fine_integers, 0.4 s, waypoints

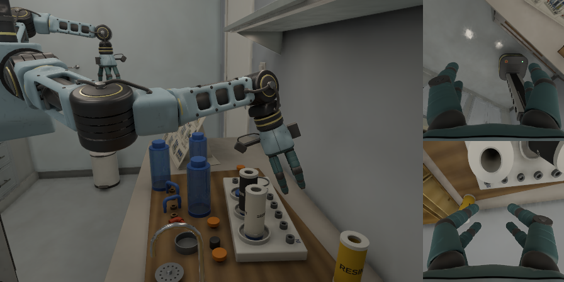R 457 -634 191, 24 -29 -92, 73 68 -2, 46, tips 19 -31 131, 19 31 131, -19 31 131, -19 -31 131. L 447 318 325, 0 0 -100, 0 -100 0, 112, tips 19 66 131, 19 -66 131, -19 -66 131, -19 66 131. Base. Camera -50 -930 470, 63 71 -32, 74 -67 0
45707,-63429,19145,11079,25534,-2496,4621,1887,-3147,13057,1857,3094,13111,-1857,3115,13064,-1857,-3097,13072,44745,31823,32535,31413,18,-15,11170,1858,6611,13104,1857,-6614,13101,-1857,-6613,13101,-1857,6613,13101,0,0,0

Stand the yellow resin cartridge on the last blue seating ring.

44755,-78279,17596,11838,22790,-3842,4848,1887,-3182,13059,1857,3250,13113,-1857,3178,13151,-1857,-3297,13072,44749,31810,32544,31406,17,-21,11170,1858,6611,13104,1857,-6614,13101,-1857,-6613,13101,-1857,6613,13101,-3,1,-3
